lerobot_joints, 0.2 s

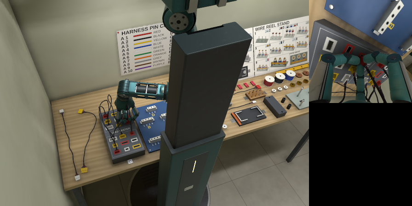R joints -59 -15 102 -24 -75 -116, 201 179 838, -23 1 -97, -97 1 23, 12, tips 0 -11 137, 13 8 139, -14 8 139. Torso joints 830. Base. Camera -630 386 1924, 61 -26 -75, -38 -93 2
{"j1.pos": -59.3, "j2.pos": -14.8, "j3.pos": 102.4, "j4.pos": -23.7, "j5.pos": -74.6, "j6.pos": -116.2, "grip.pos": 8, "thumb_x.pos": 0.0, "thumb_y.pos": -10.8, "thumb_z.pos": 136.5, "index_x.pos": 13.4, "index_y.pos": 7.8, "index_z.pos": 138.8, "middle_x.pos": -14.1, "middle_y.pos": 8.1, "middle_z.pos": 139.1, "t1.pos": 829.6, "forward.pos": 0.0, "left.pos": 0.0, "turn_left.pos": 0.0}

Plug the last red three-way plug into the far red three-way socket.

{"j1.pos": -59.7, "j2.pos": -14.5, "j3.pos": 101.1, "j4.pos": -24.0, "j5.pos": -74.0, "j6.pos": -115.5, "grip.pos": 6, "thumb_x.pos": 0.0, "thumb_y.pos": -10.6, "thumb_z.pos": 136.1, "index_x.pos": -12.5, "index_y.pos": -7.2, "index_z.pos": 111.8, "middle_x.pos": 12.0, "middle_y.pos": -6.9, "middle_z.pos": 111.1, "t1.pos": 829.6, "forward.pos": 0.0, "left.pos": 0.0, "turn_left.pos": 0.0}
